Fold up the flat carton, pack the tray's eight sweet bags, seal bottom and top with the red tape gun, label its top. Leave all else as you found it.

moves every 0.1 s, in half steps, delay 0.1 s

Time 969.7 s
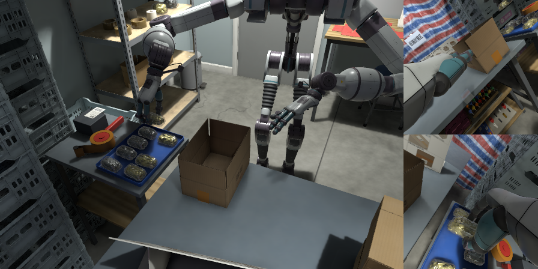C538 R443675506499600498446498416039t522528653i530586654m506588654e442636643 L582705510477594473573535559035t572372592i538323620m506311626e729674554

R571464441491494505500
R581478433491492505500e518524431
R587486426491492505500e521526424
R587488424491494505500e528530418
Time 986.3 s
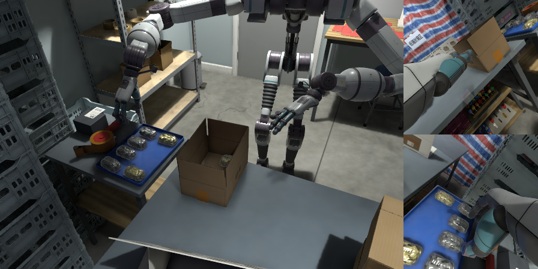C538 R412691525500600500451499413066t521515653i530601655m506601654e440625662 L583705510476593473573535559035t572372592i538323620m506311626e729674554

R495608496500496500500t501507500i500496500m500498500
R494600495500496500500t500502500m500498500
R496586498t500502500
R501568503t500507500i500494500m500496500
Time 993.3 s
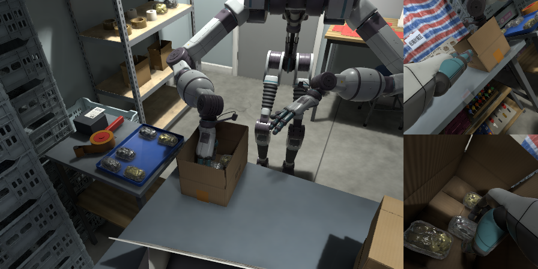C538 R497717478506599515462517409063t521517653i530600654m506600655e465663603 L582705510477594473573535559035t572372592i538323620m506311626e729674554

R495402487i500501500e488460479
R496396489e489456477
R496386494e489456477
R499382497e489456477
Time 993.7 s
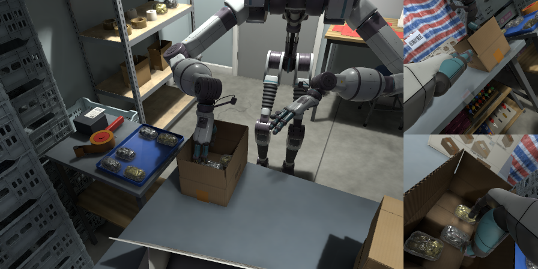C538 R496694476506599515462516409066t521514653i530601654m506601655e462654599 L582705510477594473573535559035t572372592i538323620m506311626e729674554

R498380499e490454475
R493382501e491452478
R472406508500502500500
R445438518
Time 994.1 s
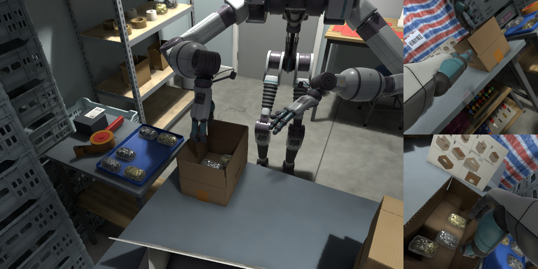C538 R495672476506599515462516409066t521514653i530601654m506601655e461647596 L583705510476593473573535559035t572372592i538323620m506311626e729674554

R415472530497504501500
R393494537495504502500
R384512542495506502500e461486577
R385518540495506502500e464484576
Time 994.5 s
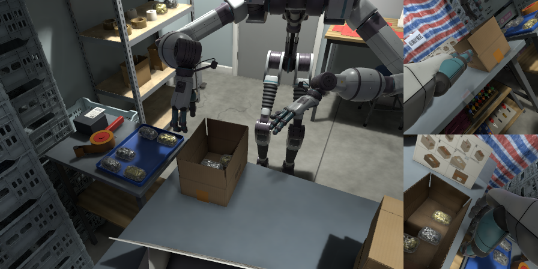C538 R472667484505599511458513410066t521514653i530601654m506601655e452641609 L582705510476593474573535559035t572372592i538323620m506311626e729674554

R388526539494504504500
R391532538494504504500
R389532538495506502500
R388534539495506502500
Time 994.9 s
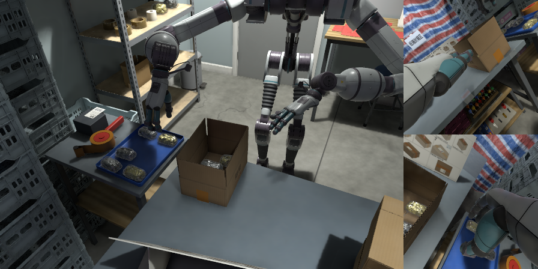C538 R448674492504600507455508411066t521514653i530601654m506601655e446640625 L583705510476593473573535559035t572372592i538323620m506311626e729674554

R391534538494506504500e483486558
R391534538494504504500e485484555
R390534540494504504500e489488550
R391534538494506504500e493492543
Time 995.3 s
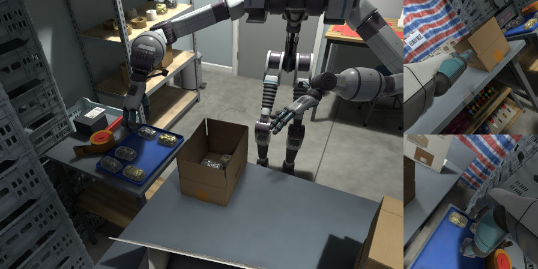C538 R423681501502600503452504413066t521514653i530601654m506601655e444637637 L583705510476593474573535559035t572372592i538323620m506311626e729674554

R389534538494506504500e493492537
R397534535494504504500
R436520522
R480506508499502502500
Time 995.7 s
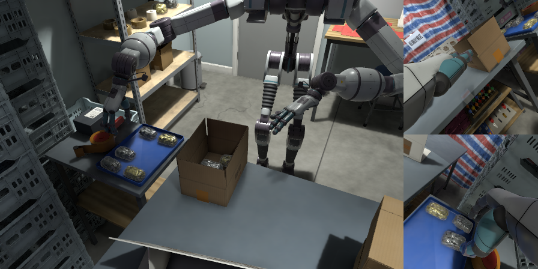C538 R403688508500600500449500414066t521514653i530601654m506601655e443636643 L582705510476594473573535559035t572372592i538323620m506311626e729674554

hold
hold
hold
hold
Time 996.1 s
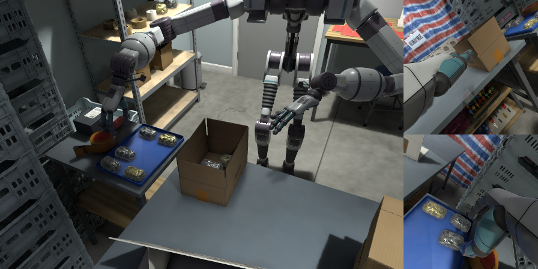C538 R403688508500600500448500414066t521514653i530601654m506601655e443636643 L583705510476593473573535559035t572372592i538323620m506311626e729674554

R497500501
hold
hold
hold
hold
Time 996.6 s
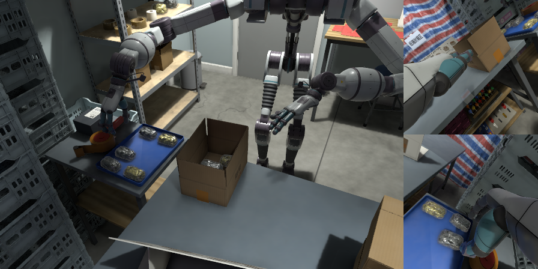C538 R403688508500600500448500414066t521514653i530601654m506601655e443636643 L583705510476594473573535559035t572372592i538323620m506311626e729674554

R499544497500498500500t500501500m500499500
R496586494500496500500
R495608491500494500500
R495600493
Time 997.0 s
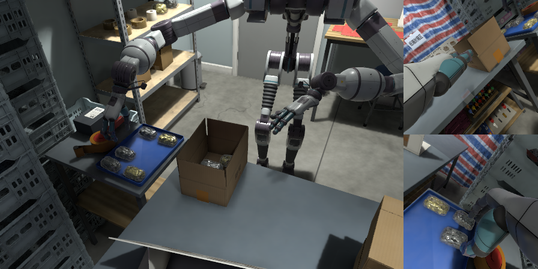C538 R402702507500600500451500413065t521515653i530601654m506601655e444642641 L583705510477594473573535559035t572372592i538323620m506311626e729674554

R499588497500498500500
R500568500e508520493
R502546501
R501528503
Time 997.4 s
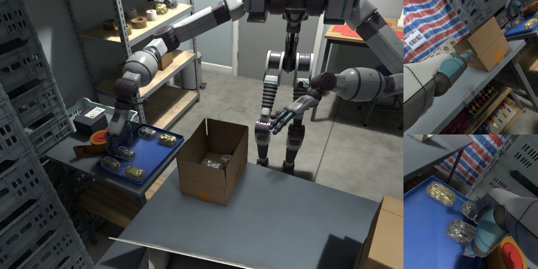C538 R402718507500600500452500412065t521515653i530601654m506601655e446647639 L582705510477594473573535559035t572372592i538323620m506311626e729674554

R501522503
R499522502t500502500i500498500m500498500
R500514500t500505500i500495500m500495500
Rt500509500i500491500m500492500
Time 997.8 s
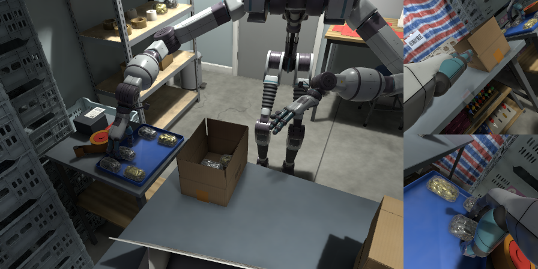C538 R402722507500600500452500412061t521517653i530599654m506598655e447649638 L582705510477594473573535559035t572372592i538323620m506311626e729674554

R500500500t500511500i500490500m500490500
Rt500511500i500489500m500489500
Rt500498500i499500500m500499500
Rt500504499i500499499m500500499
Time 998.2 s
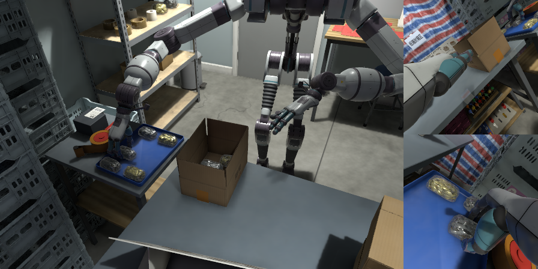C538 R402722507500600500452500412049t521522654i530591655m506591655e447649638 L583705510476593473573535559035t572372592i538323620m506311626e729674554

Rt501510498i500496499m500499498
Rt501514498i500492499m500497499
Rt501512498
Rt501513498i500490498m500494499
Rm500493499
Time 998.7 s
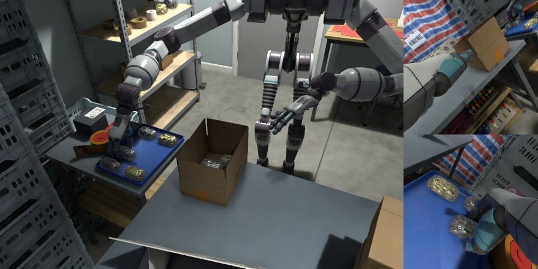C538 R402722507500600500452500412044t521526653i530590654m505591654e447649639 L582705510477594473573535559035t572372592i538323620m506311626e729674554

R500496500i500490498
R500470500t501513498
R500438500
R500406500
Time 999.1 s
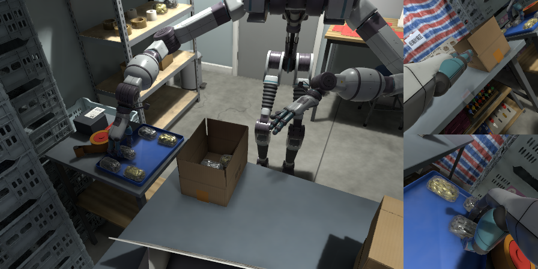C538 R402718507500600500452500413041t522527653i530588654m505588654e446646640 L582705510477594473573535559035t572372592i538323620m506311626e729674554

R500388500
R502382501e485454508
R504384500t500513498i499491499m501495499
R514396494
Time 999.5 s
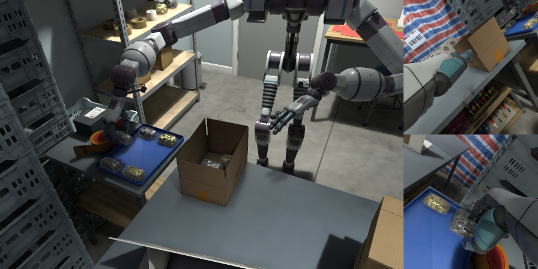C538 R402694507500600500451500413040t522528653i530587654m505588654e443637642 L582705510476593473573535559035t572372592i538323620m506311626e729674554

R526410488
R543426481501498498500
R557438474502498496500
R575458465503496495500
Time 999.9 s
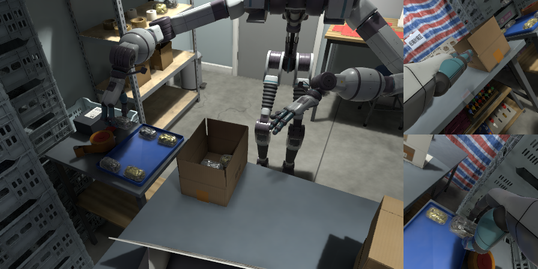C538 R409675504500600500452500412039t521528653i529587654m506587654e442634639 L582705510477594473573535559035t572372592i538323620m506311626e729674554

R586470459503496495500e505502462
R598484454503496495500e508506455
R605488453503496495500
R607492452503496495500
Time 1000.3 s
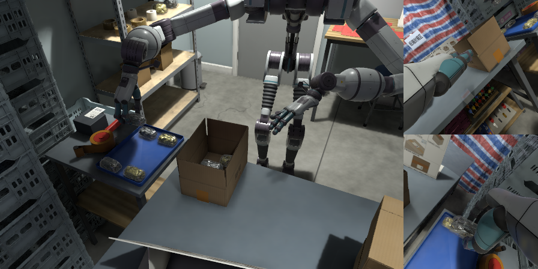C538 R429669495504600502455503411039t521528653i529587654m506587654e444636629 L582705510477593473573535559035t572372592i538323620m506311626e729674554

R607494452503496495500
R608492450503496495500
R606492451503496495500e524512436
R606492451503496495500e525508434
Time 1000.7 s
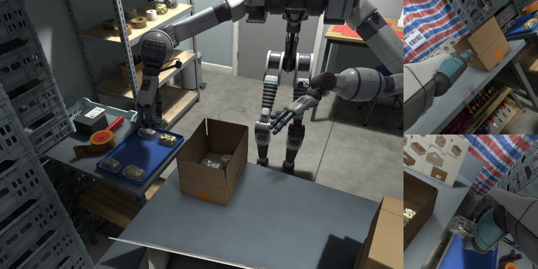C538 R453668484508600503457506410039t521528653i529587654m506587654e449640616 L582705510477594473573535559035t572372592i538323620m506311626e729674554

R606490451503496495500e530510432
R607494452503496495500e534514430
R607492452503496495500e536510431
R607494452503496495500e541510429
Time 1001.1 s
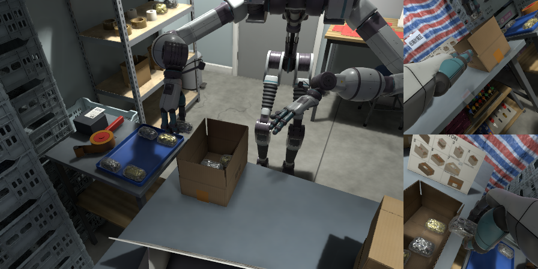C538 R476666473512599506460510409038t521528653i529587654m506587654e456642601 L582705510477594473573535559035t572372592i538323620m506311626e729675554

R608488450501496494500e545506429
R608492450501496494500e547506429
R599492455503498495500e547506434
R562496472501498498500e531502459
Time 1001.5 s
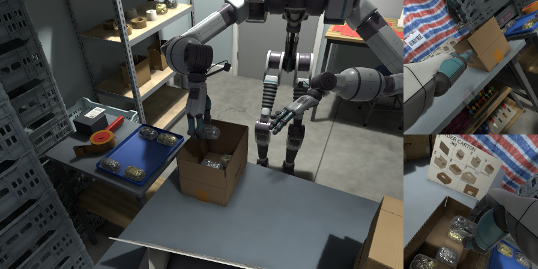C538 R500664462516598507463513408038t521528653i529587654m506587654e467644585 L583705510477594473573535559035t572372592i538323620m506311626e729674554

hold
hold
hold
hold
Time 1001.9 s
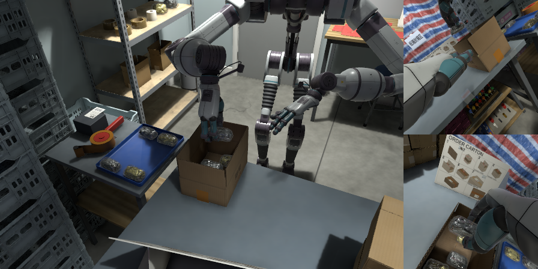C538 R505664460516598508464513408038t521528653i529587654m506587654e468644583 L582705510477594473573535559035t572372592i538323620m506311626e729674554

hold
R503500499
hold
R500500500t502513497i500492498m500496499
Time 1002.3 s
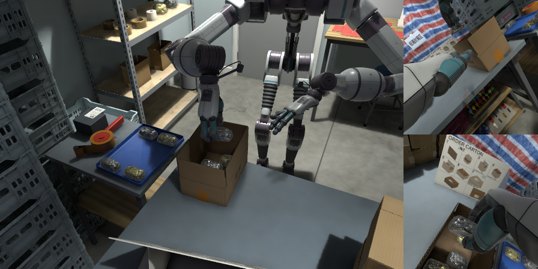C538 R506664460516598508464513408038t521528653i529587654m506587654e468644583 L583705510476594473573535559035t572372592i538323620m506311626e729674554

hold
hold
R503546499
R504594500
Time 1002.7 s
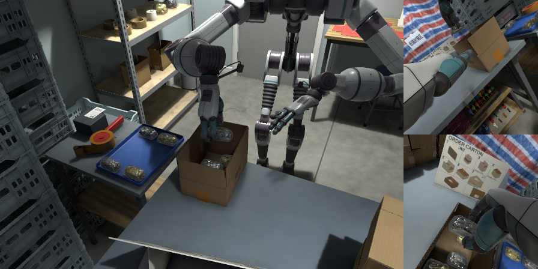C538 R506664460516598507464513408038t522529653i530587654m506587654e468645584 L583705510476593473573535559035t572372592i538323620m506311626e729674554

R504620502
R502614501e505544522
R503614504e507542521
R503612504e510544520
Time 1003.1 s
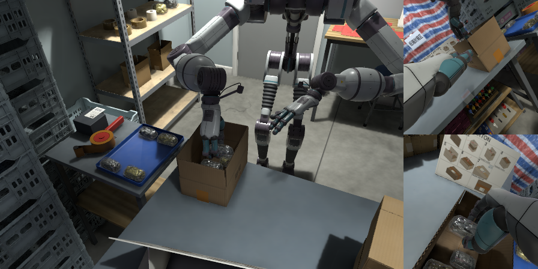C538 R506690460516598508464514408038t522529653i530587654m506587654e470656589 L582705510477594474573535559035t572372592i538323620m506311626e729674554

R509612504e514544518
R514610507t501509499i500494499m500497499e516542517
R513578506t500503500i500498500m500499500
R509548504t500499500i500501500m500501500
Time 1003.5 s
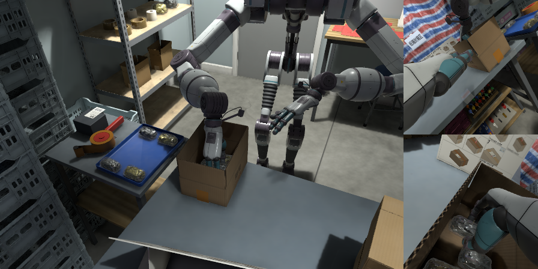C538 R508713461516598508464514408039t522528653i530587654m506587654e473664592 L582705510477593473573535559035t572372592i538323620m506311626e729674554

R507534503
R505532503i500501500m500501500
R502518501t500500499m500501500
Rt500498500i500503500m500503500
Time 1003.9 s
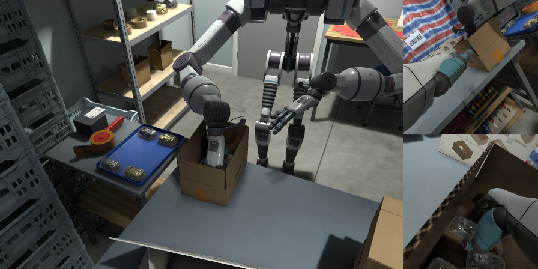C538 R510721462516598508464513408043t521526653i530589655m506590655e475667593 L582705510477594473573535559035t572372592i538323620m506311626e729674554

R500500500t500494500i500507500m500507500
R500494500t500490500i500511499m500512499
R493458497t500490500i500509500m500509500
R486418493t500494500
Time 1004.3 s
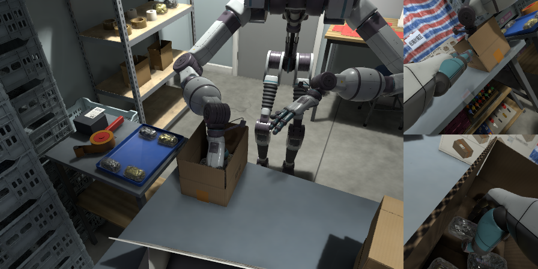C538 R510720462516598508464513408060t521518653i530598654m506599654e474666592 L583705510476594473573535559035t572372592i538323620m506311626e729674554

R485396495t500498500e480456486
R491390496e480452482
R495382497e484452479
R496378498e486452478
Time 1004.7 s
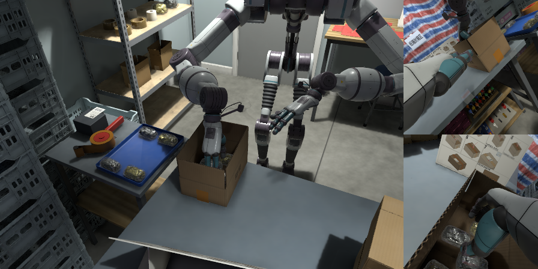C538 R507697460516598507464513408067t521514653i530601655m506602655e470656589 L582705510477594473573535559035t572372592i538323620m506311626e729674554

R494376499e489448477
R488382501e490450480
R459412507502502501500e482458496
R428450512500504504500e474470517
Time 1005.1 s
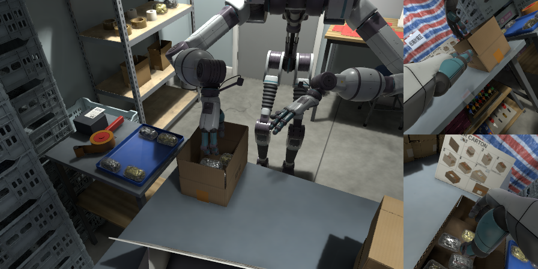C538 R504671460516598507464512408067t521514653i530601655m506602655e466646586 L583705510476593473573535559035t572372592i538323620m506311626e729674554

R397476515497504505500e467478535
R380492518497504505500e465484545
R376504523497504505500e466488548
R377508521497504507500e469490547
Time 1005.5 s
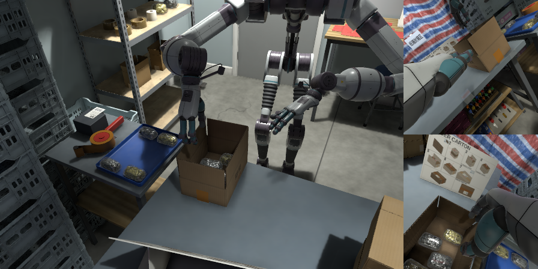C538 R481666464512599506460510409067t521514653i530601655m506602655e459642595 L582705510476594474573535559035t572372592i538323620m506311626e729674554

R380514520497504507500e472492544
R382528519497506507500e478498541
R385540518497506507500e481502540
R387548519497504507500e484504532
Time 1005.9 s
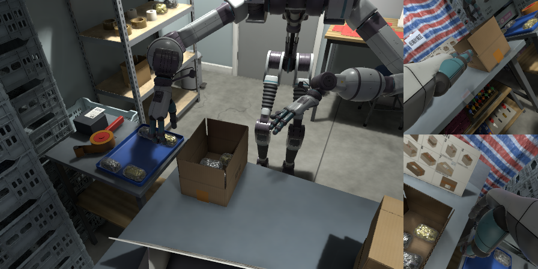C538 R455671468507600503457506410067t521514653i530601655m506602655e454641604 L583705510476593473573535559035t572372592i538323620m506311626e729674554

R387554519497504507500e487506532
R388550517497504507500
R388554517497506507500
R395550516497506507500
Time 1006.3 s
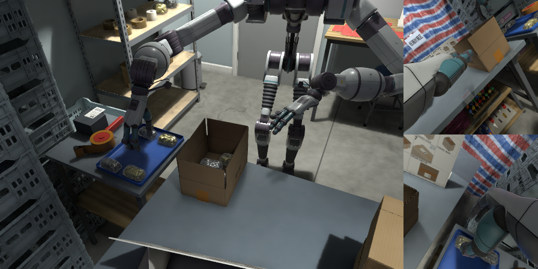C538 R430682473503600501454503411067t521514653i530601655m506602655e452642609 L582705510476593473573535559035t572372592i538323620m506311626e729674554

R435530511
R480510504
hold
R503500499499500502500
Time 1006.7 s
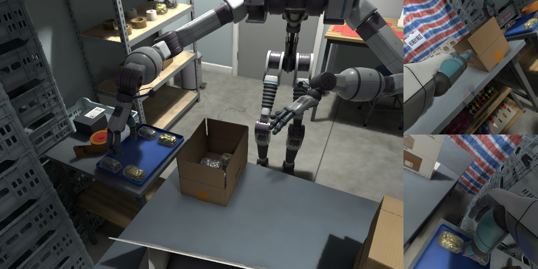C538 R418687475501600500452501412067t521514653i530601655m506602655e452643610 L582705510477594473573535559035t572372592i538323620m506311626e729674554

R501508498t500502501i500498500m500498500
R500544500t500504500m500499500
R502584501500502500500t501508500i500496500m500498500e508526506
R502604501500504500500t500501500i500499500e512532503
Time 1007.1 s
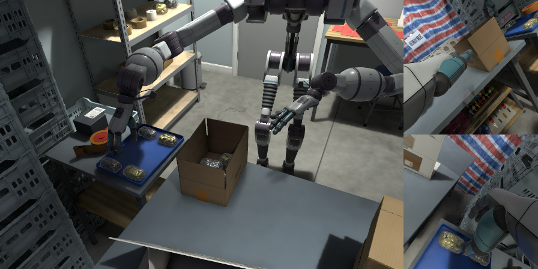C538 R418694475500600500452500412063t521517653i530600655m506601655e453646610 L583705510476593473573535559035t572372592i538323620m506311626e729674554

R502600501
R502584501
R501570503499502502500
R504546506
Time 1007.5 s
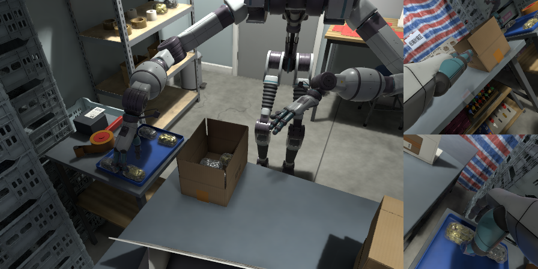C538 R418714475500600500451500413061t521517653i530599655m506599655e457653610 L582705510477594473573535559035t572372592i538323620m506311626e729674554

R508530511
R503520508
R500522504t500501500i500498500m500498500
R500516500t500505500i500495500m500499500
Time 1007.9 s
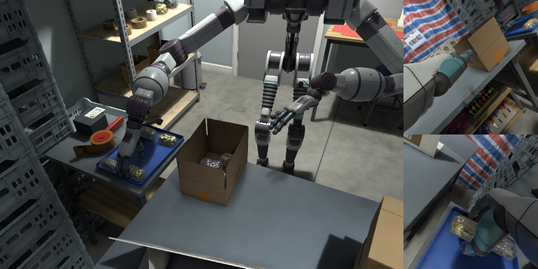C538 R419721477500600500450500413061t521517653i530599655m506599655e457655611 L583705510476593473573535559035t572372592i538323620m506311626e729674554

Rt500508500i500491500
Rt500510500i500490500m500502500
R500504500501500498500t500499500i500499500m500499500
Rt500504499i500498499m500497500
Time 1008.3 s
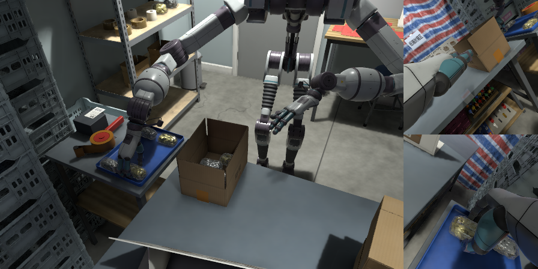C538 R419722477499600499450499413050t521524654i530592655m506597654e457656612 L583705510476593473573535559035t572372592i538323620m506311626e729674554

Rt501509498i500494498m500495499
Rt501513498i500492499
Ri500492499m500497500
Rt501513498i500490499m500496500
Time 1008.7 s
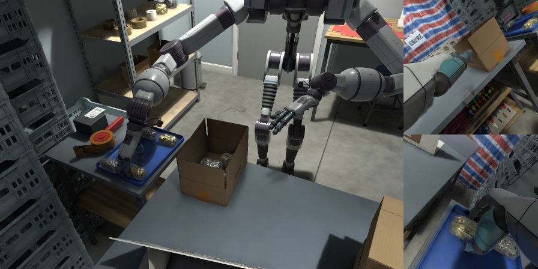C538 R419722477500600500450500413046t521526653i530591654m506593654e457656611 L583705510476594473573535559035t572372592i538323620m506311626e729674554

Rm500495499
Rt501512498i500490498m500495499
R500494500t501513498i499490498
R500470500
R500438500
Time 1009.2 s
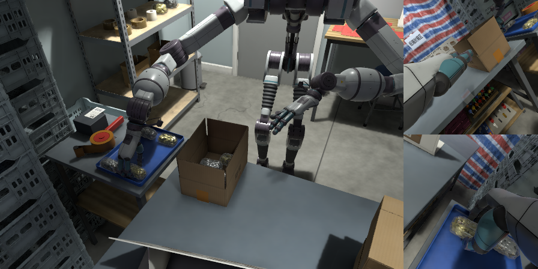C538 R419720477500600500450500413041t521528653i530588654m506590654e457655612 L582705510477594474573535559035t572372592i538323620m506311626e729674554

R500408500e480462506
R502390501t502512498i500490499m500496500e478454505
R500380500
R504384500
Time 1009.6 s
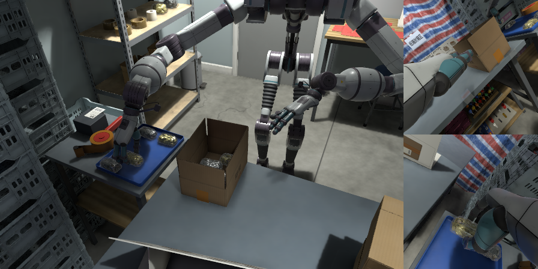C538 R419697476500600499450499413040t521528653i530588655m506589654e453646613 L583705510476593473573535559035t572372592i538323620m506311626e729674554

R514394498t501513498
R528408493
R545424490498498499500
R561438489496496500500e494484499
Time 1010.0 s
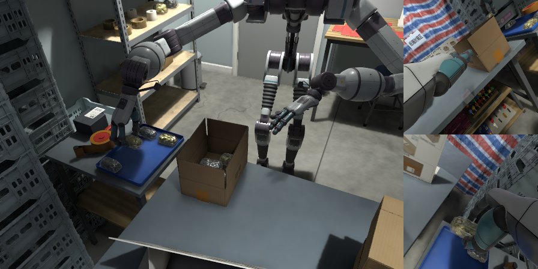C538 R425676475500600498450498413039t521529653i530587655m506589654e451641612 L582705510477594473573535559035t572372592i538323620m506311626e729674554

R578456486494496499500e497492501
R593468482492496498500e503504499
R605480480490496497500e506510492
R613490477492496498500
